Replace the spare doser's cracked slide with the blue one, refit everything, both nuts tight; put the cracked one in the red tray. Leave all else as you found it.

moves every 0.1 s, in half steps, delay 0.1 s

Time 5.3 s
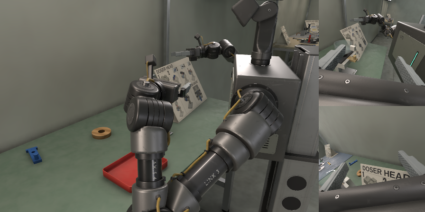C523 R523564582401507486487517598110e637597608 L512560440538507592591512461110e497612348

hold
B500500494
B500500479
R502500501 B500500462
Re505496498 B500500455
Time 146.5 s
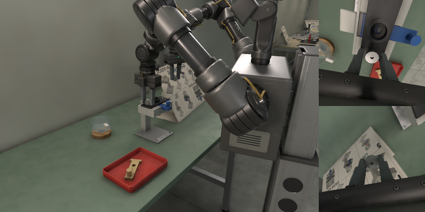C523 R524590553500600500412500452027e578505582 L492602499500600500584500446035e499507439

L500500500500382500500
L501500498500380500500
L500500500500382500500
L500500500499380502500
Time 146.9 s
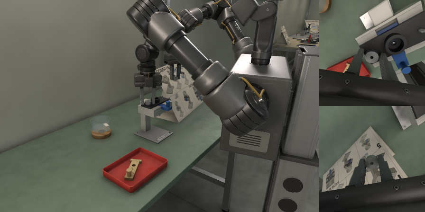C523 R524590553500600500412500452027e578505582 L492602499500600500596500526035e494511438

L500500500500382500500e487518502
L500500500500380500500
L500500500500382500500
L501500498500382500500
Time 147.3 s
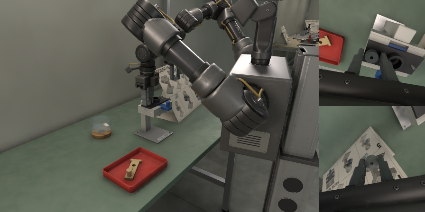C523 R524590553500600500412500452027e578505582 L491602499500600500545500589035e491515438

L501500498500382500500e490512501
L500500500500382500500e501500503
L502500501500382500500
L502500501500380500500e499502502
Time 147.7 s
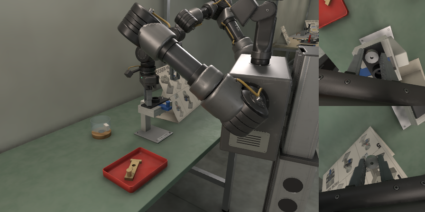C523 R524590553500600500412500452027e578505582 L491602499500600500464500593035e489517438

L500500500500380500500e502498501
L498500499500380500500e502498501
L501500498500382500500e500498500
L500500500500380500500
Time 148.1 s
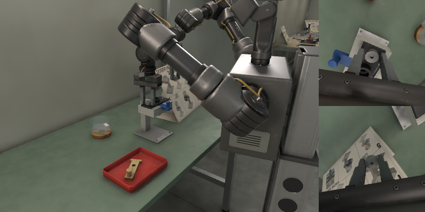C523 R524590553500600500412500452027e578505582 L492602499500600500407500536035e488518438

L500498500500382500500e503498499
L500500500500388500500
L501500498500428500500e501498498
L501500498500470500500
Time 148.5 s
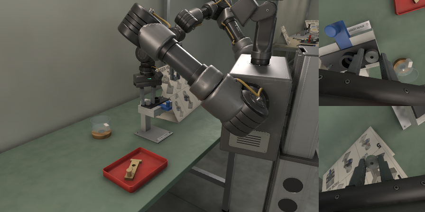C523 R524591553500600500412500452027e578505582 L491602499500600500410500456035e488518438

hold
L500500500500500500481
hold
hold
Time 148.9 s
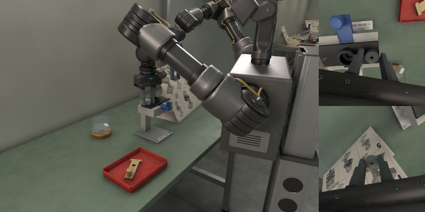C523 R524590553500600500412500452027e578505582 L491602499500600500417500445034e488518438

hold
hold
hold
L500500500500546500500
L500500500500594500500
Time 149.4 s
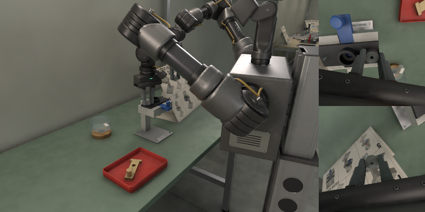C523 R524590553500600500412500452027e578505582 L491602499500600500415500447027e488518438

L500500500500618500500e516478500
L500500500500618500500
L500500500500620500500
L500500500500618500500e521480503
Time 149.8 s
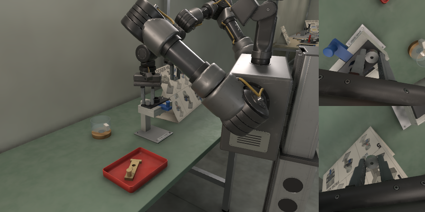C523 R524590553500600500412500452027e578505582 L491602499500600500403500524027e491514438

L500500500500620500500
L500500500500620500500
L500500500500618500500e522478505
L500500500500620500500
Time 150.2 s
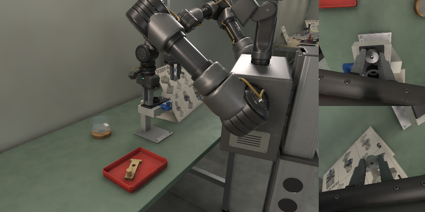C523 R524590553500600500412500452027e578505582 L492602499500600500452500588027e494511438

L500500500499618502500
L500500500499618502500
L500500500500620500500e527480508
L500500500498620499500
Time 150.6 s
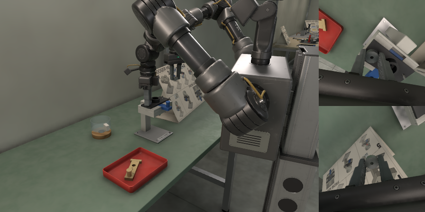C523 R524590553500600500412500452027e578505582 L492602499500600500533500594027e499507439

L500500500499620502500
L500500500499618502500
L500500500499618502500e511494504
L500500500499618502500e502500501
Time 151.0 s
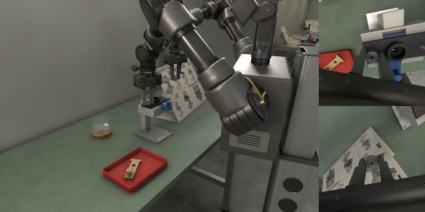C523 R524590553500600500412500452027e578505582 L492602499500600500592500538027e504503440

L500500500500620500500
L500500500500620500500e501500503
L500500500500620500500e501500503
L500500500500620500500e496504500
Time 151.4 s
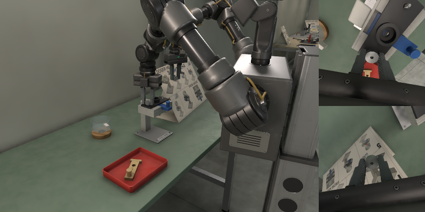C523 R524590553500600500412500452027e578505582 L492602499500600500590500457027e504503440

L500500500500620500500
L500500500500620500500e497502501
L500500500500618500500
L500500500500612500510
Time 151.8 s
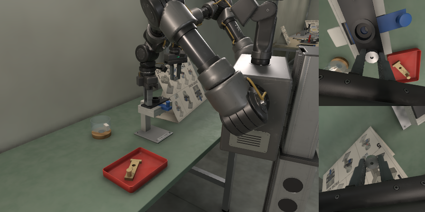C523 R524590553500600500412500452027e578505582 L492602499500600500529500404027e504503440

L500500500500574500508
L500500500500530500500
hold
hold
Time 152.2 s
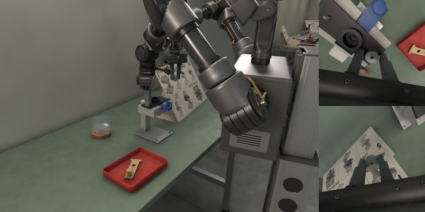C523 R524590553500600500412500452027e578505582 L492602499500600500486500401035e506502441

hold
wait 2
L500500500500454500500
L500500500500408500500
L500500500500382500500
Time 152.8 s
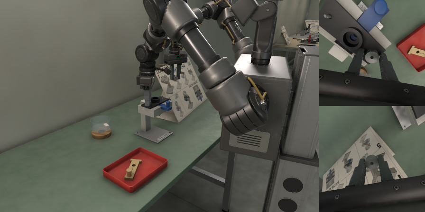C523 R524590553500600500412500452027e578505582 L492602499500600500496500400035e505502441

L500500500500382500500
L500500500500380500500
L500498500499380502500
L500498500499382502500
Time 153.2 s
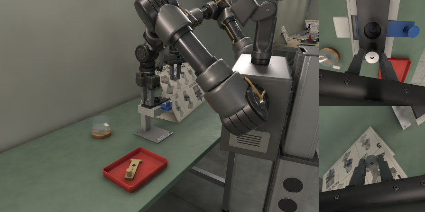C523 R524590553500600500412500452027e578505582 L491602499500600500571500430035e500506439

L500500500500380500500e481516497
L501500498502380501500
L501500498500380500500
L501500498500382500500
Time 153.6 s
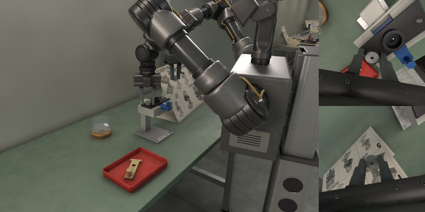C523 R524590553500600500412500452027e578505582 L491602499500600500600500506035e496509438

L500500500500380500500
L500500500500380500500e484518500
L502500501500382500500
L502500501499382502500
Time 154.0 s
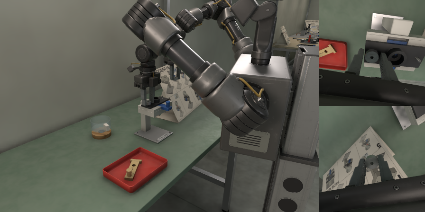C523 R524590553500600500412500452027e578505582 L491602499500600500563500578035e491514438

L500500500500382500500
L500500500500380500500e487518499
L498500499500380500500e498502499
L501500498500380500500
